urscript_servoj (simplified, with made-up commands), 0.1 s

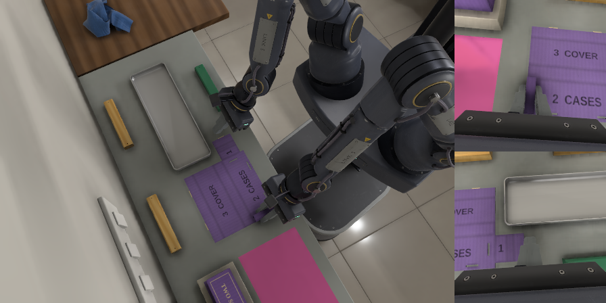R joints -15 28 -16 134 -121 23 127, 424 -227 42, 49 -13 -86, -20 -98 4, 0. L joints -53 54 -36 117 -16 -5 34, 477 32 17, 50 -10 -86, -20 -98 0, 15. Torso joints 529. Base. Camera 678 135 1021, -22 -28 -93, -78 62 0
right: servoj([-0.2600, 0.4969, -0.2714, 2.3415, -2.1177, 0.3927, 2.2119])
right: rq_move(255)
left: servoj([-0.9192, 0.9481, -0.6254, 2.0494, -0.2784, -0.0948, 0.5941])
left: rq_move(220)
set_torso([0.529])
set_base([0.000, 0.000, 0.0000])

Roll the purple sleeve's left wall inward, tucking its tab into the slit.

right: servoj([-0.2105, 0.5228, -0.2376, 2.3413, -2.1894, 0.4135, 2.2699])
right: rq_move(251)
left: servoj([-0.9127, 0.9640, -0.6227, 2.0477, -0.2755, -0.1060, 0.5957])
left: rq_move(228)
set_base([0.000, 0.000, -0.0004])
